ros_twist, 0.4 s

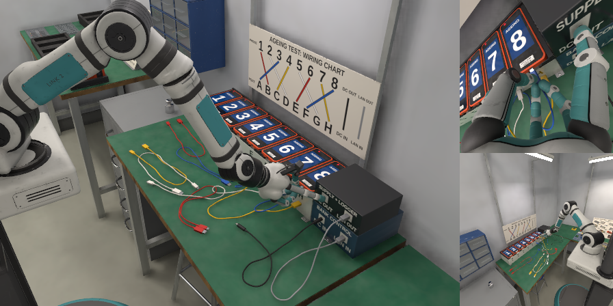R 703 -253 99, 78 1 -63, -63 -2 -78, 6, tips 0 -10 143, 90 -29 145, 8 9 144, -7 9 144, -89 -29 145. Base. Camera 75 -950 861, 42 71 -57, 85 -52 -1

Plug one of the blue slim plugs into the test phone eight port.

twist: {linear: {x: 0.001, y: 0.000, z: 0.007}, angular: {x: 0.01, y: -0.10, z: -0.01}}
gripper: {position: 0.004}
thumb: {thumb_x: 0.000, thumb_y: 0.000, thumb_z: 0.000}
index: {index_x: 0.000, index_y: 0.000, index_z: 0.000}
middle: {middle_x: 0.000, middle_y: 0.000, middle_z: 0.000}
ring: {ring_x: 0.000, ring_y: 0.000, ring_z: 0.000}
little: {little_x: 0.000, little_y: 0.000, little_z: 0.000}
cmd_vel: {linear: {x: 0.000, y: 0.000}, angular: {z: 0.000}}
